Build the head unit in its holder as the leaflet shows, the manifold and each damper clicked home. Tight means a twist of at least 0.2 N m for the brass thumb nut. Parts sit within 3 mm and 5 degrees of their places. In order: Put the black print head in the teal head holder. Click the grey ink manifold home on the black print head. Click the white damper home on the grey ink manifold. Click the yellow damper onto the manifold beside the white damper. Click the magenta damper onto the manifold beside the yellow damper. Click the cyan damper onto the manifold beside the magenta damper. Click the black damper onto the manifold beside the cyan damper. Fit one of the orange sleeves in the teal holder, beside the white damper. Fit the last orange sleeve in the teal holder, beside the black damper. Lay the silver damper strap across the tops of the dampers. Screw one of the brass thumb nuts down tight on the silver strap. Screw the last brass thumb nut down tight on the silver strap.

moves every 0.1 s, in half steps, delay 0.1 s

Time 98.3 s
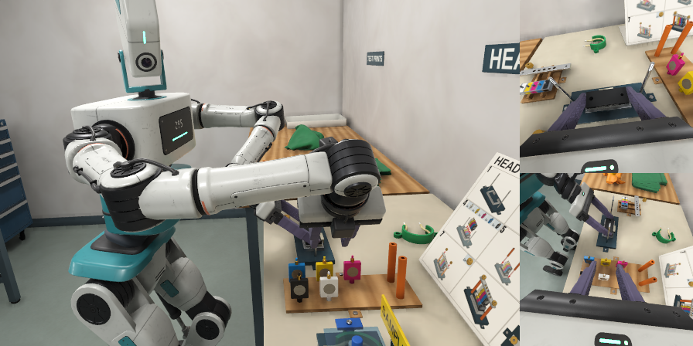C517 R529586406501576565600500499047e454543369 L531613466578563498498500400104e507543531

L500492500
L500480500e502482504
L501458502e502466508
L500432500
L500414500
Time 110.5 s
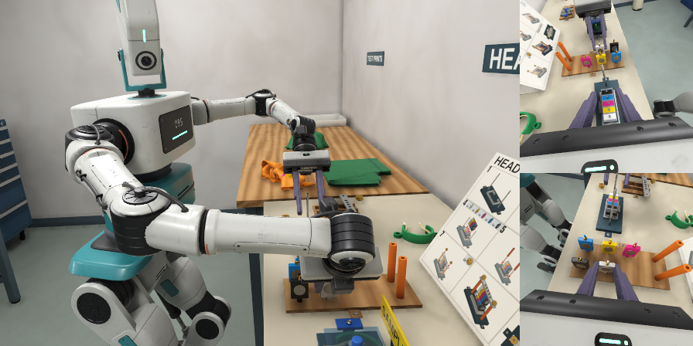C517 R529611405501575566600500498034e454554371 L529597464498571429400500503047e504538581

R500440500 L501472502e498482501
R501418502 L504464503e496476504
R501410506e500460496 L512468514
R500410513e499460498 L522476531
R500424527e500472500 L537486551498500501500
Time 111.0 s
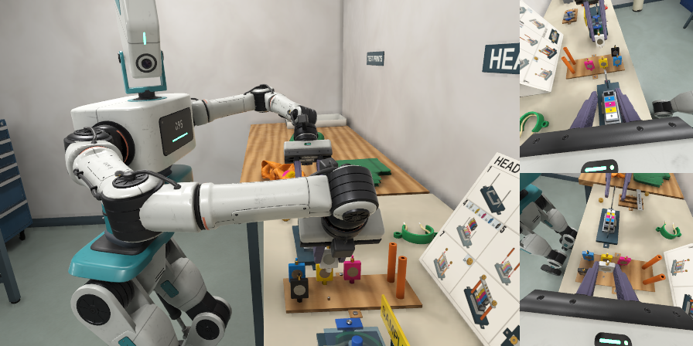C517 R529592406501576566600500498034e454547369 L531589466498571429400500503044e503534582

R499442543e503480501 L549500567
R501458564 L559508578498500501500
R502472580 L563510582
R501484591 L564510584499498498500
R502490597 L564510584499498498500
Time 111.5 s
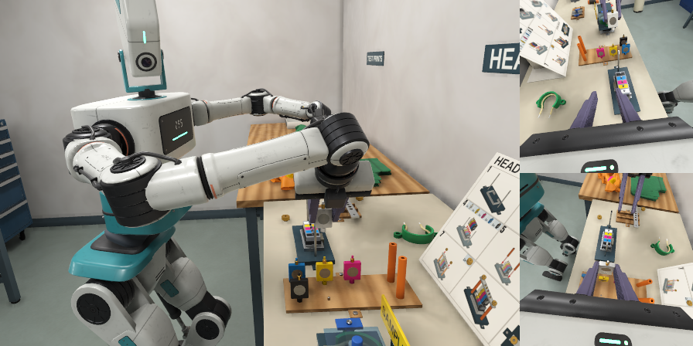C517 R529579422501576565600500498034e455542370 L545589486498570428400500503044e499539591

R501492600 L563510587498500501500
R501494600 L564512584
R501494600e526494521 L557516574
R501492600e529486526 L547518564499498498500
R502492597e533492530 L534526546499498498500
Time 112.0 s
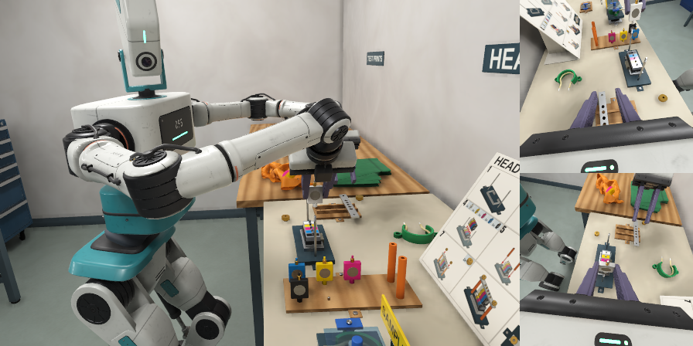C517 R529577451501576565600500498034e461541374 L562593509498568427400500503044e497543594

R503496595500502500500e531498531 L521534528
R501508582e529502530 L510534511
R499526565e521506523 L504534503
R502546544 L502524499
R501560524 L499512498
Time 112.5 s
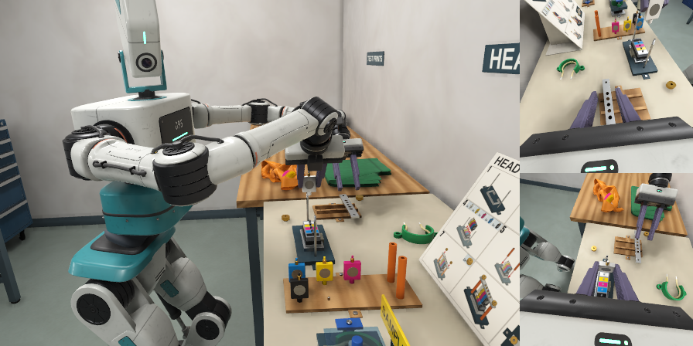C517 R529580473501576565600500498034e469540383 L566601515498568427400500502044e498548593

R500568509 L499508498
R501562502
R499544498
R499524498
R500512500 L500498500
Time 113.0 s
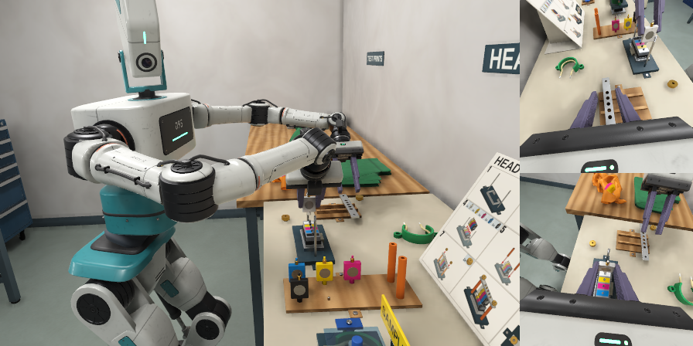C517 R529595475501575566600500498034e469548384 L566603514499568427400500502044e498549592

R502504499
hold
hold
R500500500
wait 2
R500502500
R500506500
R500510500
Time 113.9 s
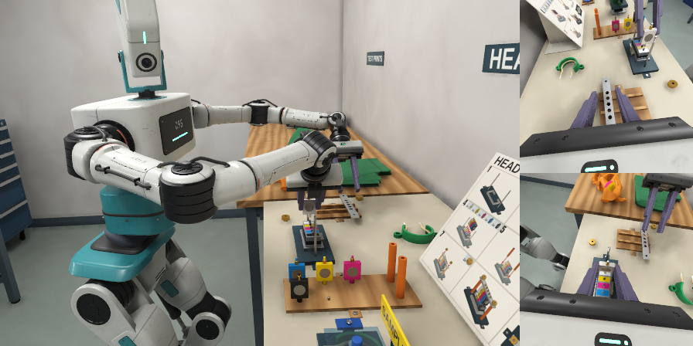C517 R529597475501576565600500498034e469549384 L566603514499568427400500502044e498548592

R500512500
R500514500
R500518500
R500522500
R500522500
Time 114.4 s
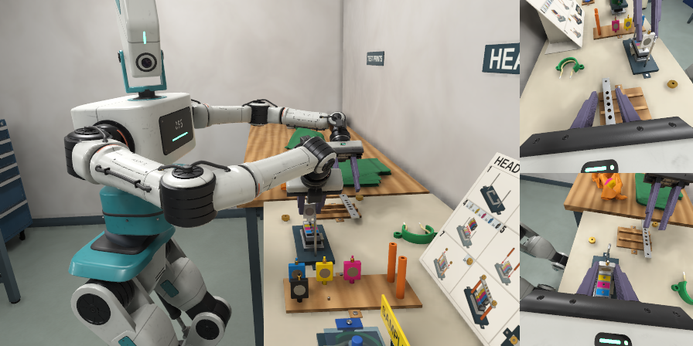C517 R529600475502576565600500498034e469550384 L566603514499568427400500502044e498548592

R499524498
R500526500
hold
hold
R500508500
R500492500
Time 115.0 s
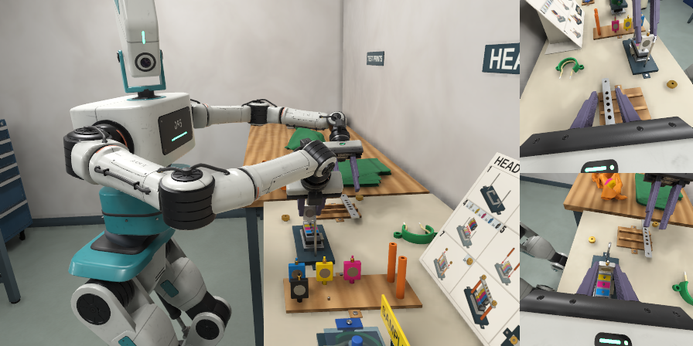C517 R529601475502575566600500498035e469551384 L566602514499568427400500502044e498549592

R500490500
hold
hold
hold
hold
R500504500
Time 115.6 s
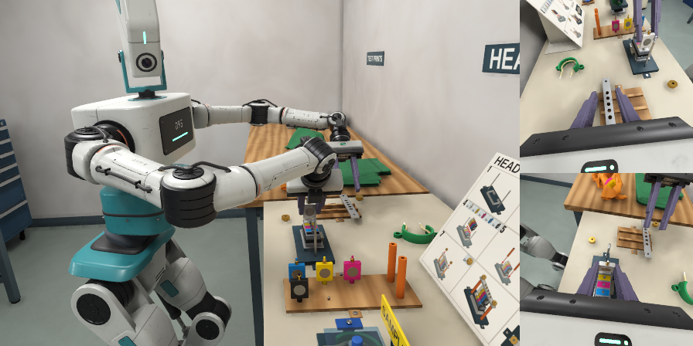C517 R529600475501576565600500498034e469550384 L566602514499568427400500502044e498548592

R500508500500500500512
R500506500
hold
hold
hold
